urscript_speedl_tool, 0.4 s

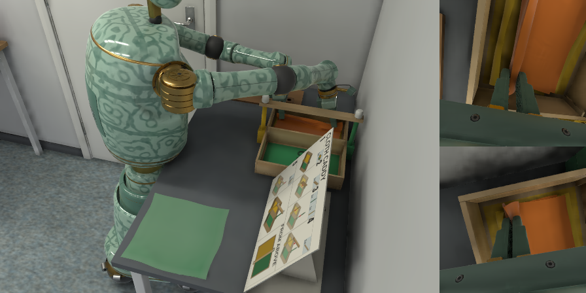R 433 928 1178, 30 93 -20, -28 -11 -95, 3. L 243 927 1234, 13 98 -15, -28 -11 -95, 11. Base. Camera 971, 0 66 75, 100 0 0

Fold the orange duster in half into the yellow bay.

speedl(in_tool([-0.005, -0.016, 0.014, 0.06, -0.01, 0.01]), a=5) # right
rq_move(242) # right
speedl(in_tool([-0.004, -0.016, 0.016, 0.04, 0.00, 0.01]), a=5) # left
rq_move(242) # left
set_base([0.000, 0.000, 0.000])
